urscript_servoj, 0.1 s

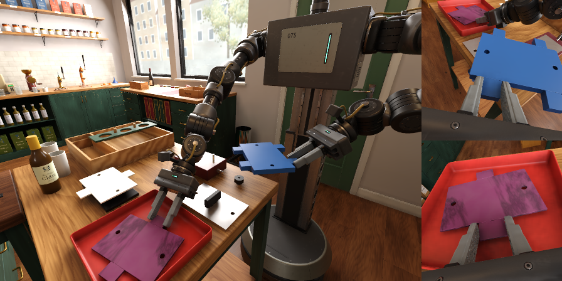R joints 69 -4 -125 25 -7 -9 -59, 825 -69 20, 79 21 -57, 25 -97 0, 40. L joints 82 47 -128 125 13 -37 -102, 508 136 127, 61 -57 -55, -69 -73 0, 27. Torso joints 869. Camera 1011 280 382, -68 -62 -38, -67 74 -2
servoj([1.2051, -0.0655, -2.1775, 0.4339, -0.1231, -0.1634, -1.0373]) # right
rq_move(162) # right
servoj([1.4377, 0.8170, -2.2297, 2.1825, 0.2250, -0.6444, -1.7811]) # left
rq_move(192) # left
set_torso([0.869])

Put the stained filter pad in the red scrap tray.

servoj([1.2059, -0.0640, -2.1776, 0.4376, -0.1221, -0.1660, -1.0372]) # right
rq_move(137) # right
servoj([1.4340, 0.8198, -2.2285, 2.1830, 0.2328, -0.6407, -1.7868]) # left
rq_move(254) # left
